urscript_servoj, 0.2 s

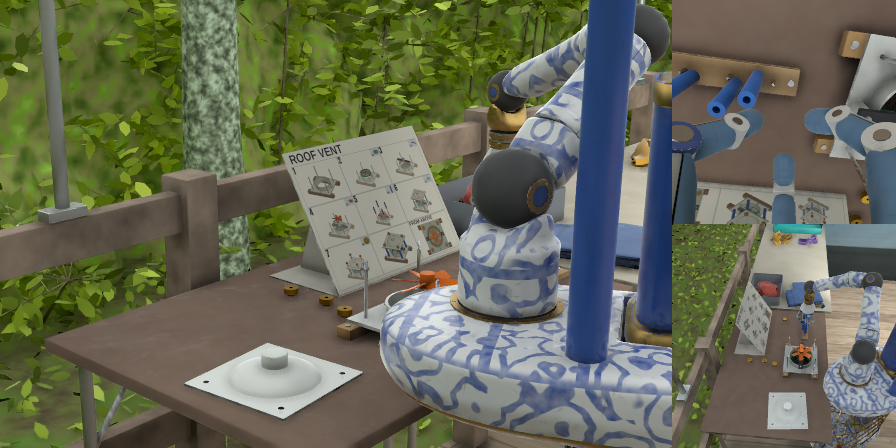R joints -52 -54 -111 104 -56 65 -82, 133 -450 157, 0 1 -100, 72 69 1, 37, tips 0 -27 146, 23 13 146, -23 13 146. Torso joints 579. Base. Camera -105 1331 665, 29 -92 -27, -95 -30 0
servoj([-0.9095, -0.9343, -1.9399, 1.8222, -0.9734, 1.1310, -1.4344])
rq_move(188)
set_thumb([0.000, -0.027, 0.146])
set_index([0.023, 0.013, 0.146])
set_middle([-0.023, 0.013, 0.146])
set_torso([0.579])
set_base([0.000, 0.000, 0.0000])

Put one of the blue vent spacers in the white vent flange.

servoj([-0.9360, -0.9832, -1.9910, 1.7276, -0.9975, 1.1371, -1.4381])
set_index([0.023, 0.014, 0.147])
set_base([0.000, 0.000, -0.0001])
